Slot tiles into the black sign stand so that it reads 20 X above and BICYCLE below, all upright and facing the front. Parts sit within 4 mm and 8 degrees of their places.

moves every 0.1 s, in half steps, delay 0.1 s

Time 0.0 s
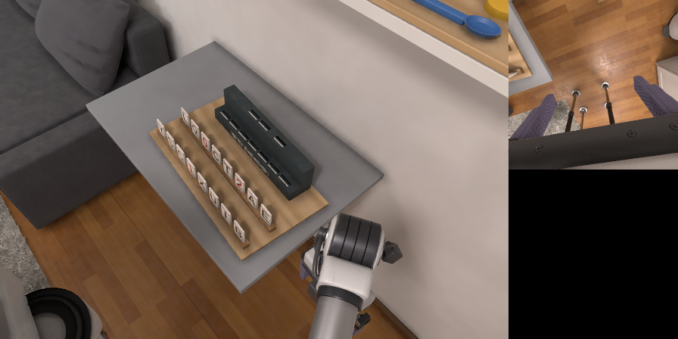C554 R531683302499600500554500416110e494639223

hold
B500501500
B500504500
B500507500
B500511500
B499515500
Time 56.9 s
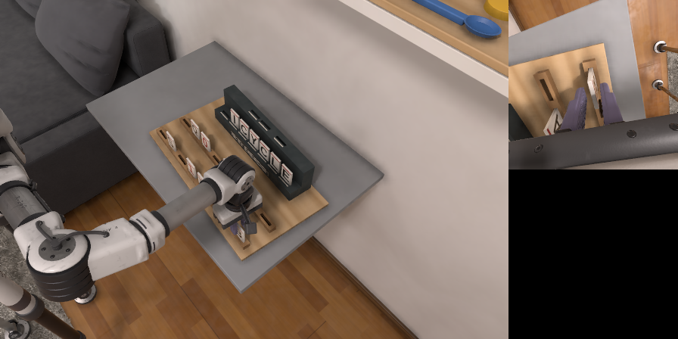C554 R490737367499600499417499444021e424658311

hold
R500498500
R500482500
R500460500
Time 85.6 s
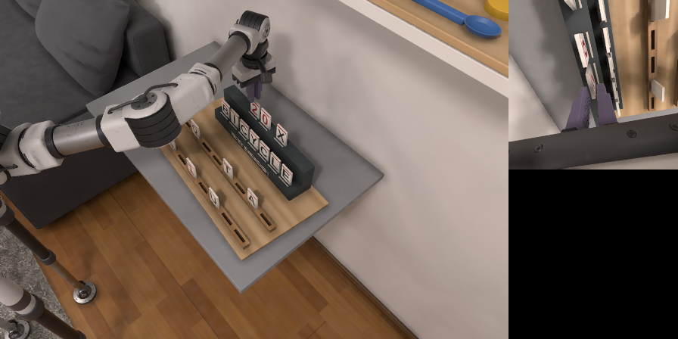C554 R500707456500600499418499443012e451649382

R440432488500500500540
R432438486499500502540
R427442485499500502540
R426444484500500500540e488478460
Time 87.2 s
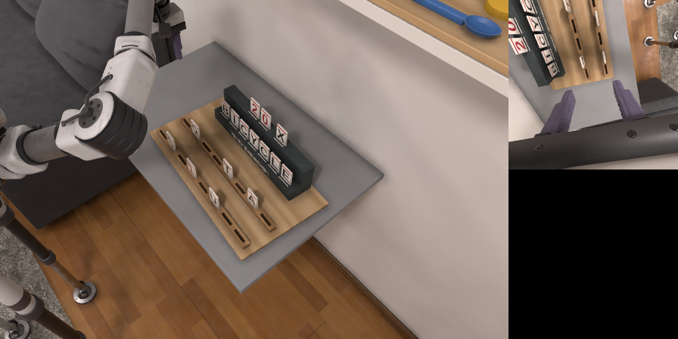C554 R447667446500600499418500443055e442628359

hold
hold
hold
hold
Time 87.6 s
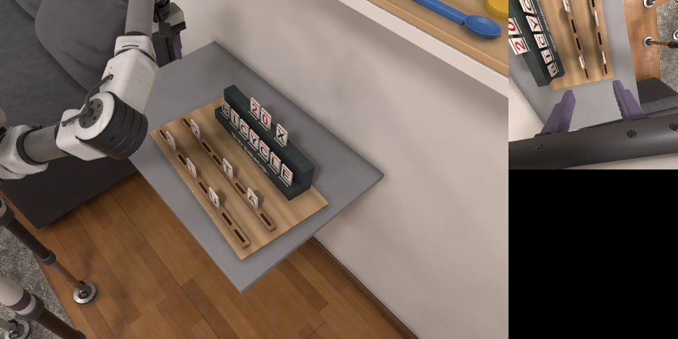C554 R447667446500600499418500443055e442628359

hold
hold
hold
hold
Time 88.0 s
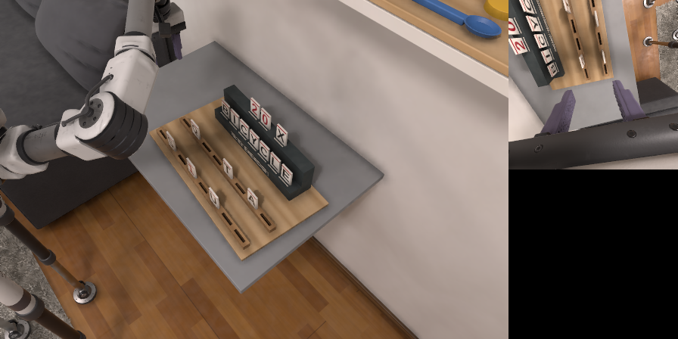C554 R447667446500600499418499443055e442628359

done
